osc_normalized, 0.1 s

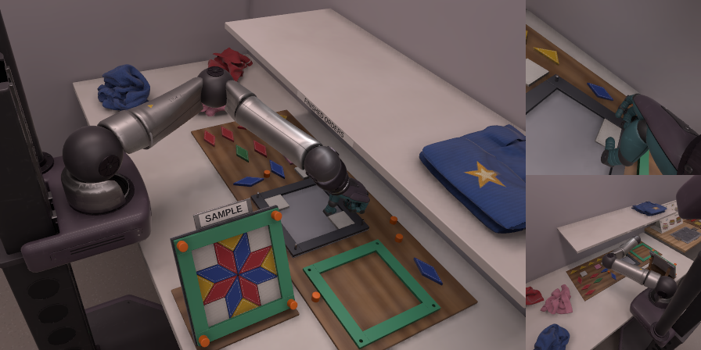R 605 -167 41, 0 5 -100, 100 1 0, 25, tips 16 19 106, 16 74 107, 6 44 74, -10 41 66, -21 39 59. Base. Camera -6 -810 851, 38 67 -64, 89 -45 7

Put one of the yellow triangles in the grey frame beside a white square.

[0.040, 0.127, 0.007, 0.000, 0.000, 0.000, 0.53, -0.001, -0.022, -0.005, 0.000, 0.000, 0.000, 0.000, 0.000, 0.000, 0.000, -0.006, 0.013, 0.000, -0.006, 0.007, 0.000, 0.000, 0.000]
